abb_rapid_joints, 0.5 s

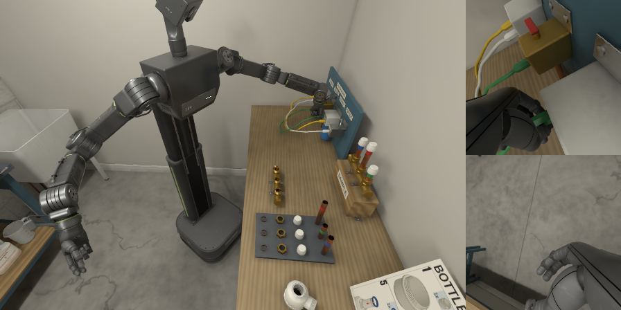R joints -47 42 58 104 60 -59 145, 301 -654 1116, 94 -10 -32, -33 -34 -88, 33, tips 13 16 104, 20 62 105, 6 62 105, -8 34 56, -18 33 50. L joints 31 61 -34 51 53 -75 122, 437 636 987, 38 -17 -91, 63 -68 39, 0, tips 14 -43 100, 20 -47 103, 4 -35 100, -8 -36 50, -18 -35 43. Torso joints 927. Base. Camera 799 -543 1723, -51 55 -66, 76 65 -5
T_ROB_R: MoveAbsJ [-46.9,41.7,58.4,104.4,59.7,-59.2,145.3], vmax, fine, tool0;
T_ROB_R: g_MoveTo 33.1;
T_ROB_R: Set_thumb [12.8,16.3,104.1];
T_ROB_R: Set_index [19.9,61.9,105.1];
T_ROB_R: Set_middle [5.6,62.0,105.0];
T_ROB_R: Set_ring [-8.0,34.0,55.6];
T_ROB_R: Set_little [-18.2,33.2,49.8];
T_ROB_L: MoveAbsJ [31.4,61.3,-34.2,51.3,53.5,-74.8,121.6], vmax, fine, tool0;
T_ROB_L: g_MoveTo 0.0;
T_ROB_L: Set_thumb [13.8,-43.4,99.9];
T_ROB_L: Set_index [19.8,-46.6,103.4];
T_ROB_L: Set_middle [4.3,-35.0,100.0];
T_ROB_L: Set_ring [-8.0,-35.8,50.1];
T_ROB_L: Set_little [-17.9,-34.7,43.1];
Set_torso [927.3];
Set_base [0.0,0.0,0.0];

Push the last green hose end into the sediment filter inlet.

T_ROB_R: MoveAbsJ [-47.0,41.6,58.6,104.1,60.0,-59.1,144.9], vmax, fine, tool0;
T_ROB_R: g_MoveTo 33.3;
T_ROB_R: Set_thumb [12.6,15.7,104.1];
T_ROB_R: Set_index [20.0,62.4,105.2];
T_ROB_R: Set_middle [5.7,62.1,104.9];
T_ROB_R: Set_ring [-8.6,34.2,56.0];
T_ROB_R: Set_little [-18.1,33.2,49.8];
T_ROB_L: MoveAbsJ [27.2,64.6,-33.1,57.9,55.4,-75.6,124.5], vmax, fine, tool0;
T_ROB_L: g_MoveTo 35.3;
T_ROB_L: Set_thumb [12.8,-14.2,104.5];
T_ROB_L: Set_index [19.9,-63.9,105.2];
T_ROB_L: Set_middle [5.3,-63.4,105.1];
T_ROB_L: Set_ring [-8.6,-34.2,54.6];
T_ROB_L: Set_little [-17.4,-33.7,48.7];
Set_base [0.7,0.5,-0.1];
